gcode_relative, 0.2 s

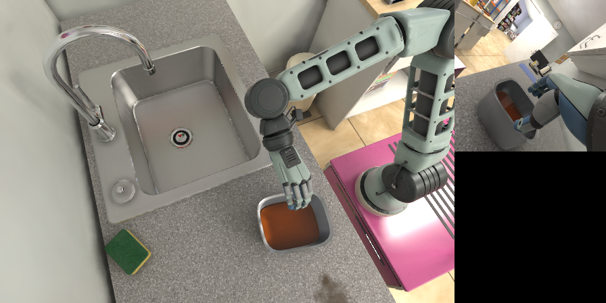R 712 -142 130, 8 40 -92, -13 91 38, 60, tips 12 3 105, 18 76 106, 3 76 105, -10 76 102, -23 77 91. Camera 908 -59 709, -15 -36 -92, -93 37 0

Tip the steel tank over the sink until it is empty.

G91 G1 X-0.6 Y1.1 Z-19.2 A-0.2 B0.0 C-0.2 S39.0
M100 (thumb) 0.0 9.1 -0.1
M100 (index) 0.0 -9.2 -0.1
M100 (middle) 0.0 -9.7 0.0
M100 (ring) 0.0 -9.6 0.0
M100 (little) 0.0 -10.6 0.3
